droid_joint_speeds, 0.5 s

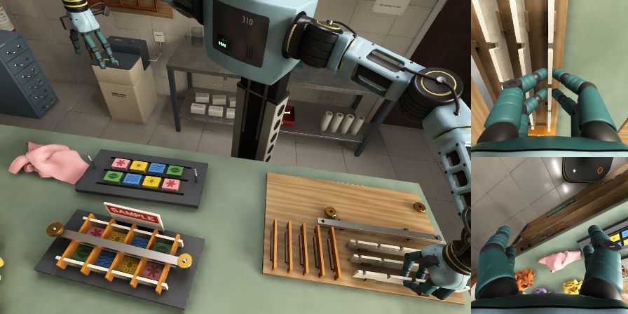R joints 129 84 -114 118 -79 101 124, 383 -360 1096, 0 0 -100, 0 100 0, 112, tips 19 -66 131, 19 66 131, -19 66 131, -19 -66 131. L joints 101 89 -124 54 -76 72 -7, 319 707 907, -1 0 -100, 86 50 0, 3, tips 18 10 132, 19 -9 132, -19 -9 132, -19 10 132. Torso joints 739. Base. Camera 734 432 1500, -56 -35 -75, -60 80 7

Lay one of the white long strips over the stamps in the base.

[0.00, 0.00, 0.00, 0.00, 0.00, 0.00, 0.00, 0.00, 0.000, 0.000, 0.000, 0.000, 0.000, 0.000, 0.000, 0.000, 0.000, 0.000, 0.000, 0.000, 0.12, 0.26, 0.37, 1.02, -0.44, 0.36, 0.83, 1.00, 0.000, -0.042, -0.024, 0.000, 0.051, -0.038, 0.000, 0.056, -0.039, 0.000, -0.055, -0.040, 0.000, 0.000, 0.000, 0.000]
